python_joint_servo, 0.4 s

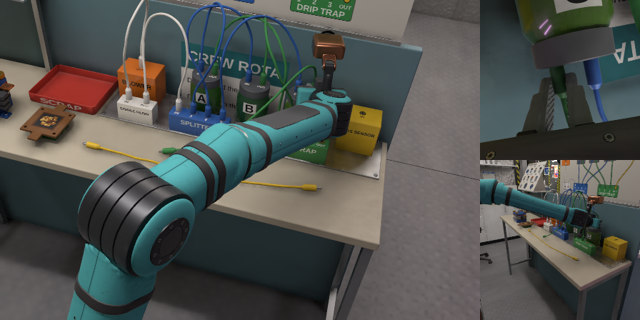R joints 12 20 88 80 36 -93, 1016 -65 159, 84 42 -34, -44 90 0, 14. Camera -42 -331 860, 69 29 -67, 45 -89 7
arm.servo_j([0.203, 0.347, 1.534, 1.404, 0.626, -1.628])
arm.gripper.move(0.014)

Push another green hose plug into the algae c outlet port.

arm.servo_j([0.202, 0.346, 1.526, 1.364, 0.626, -1.590])
arm.gripper.move(0.000)
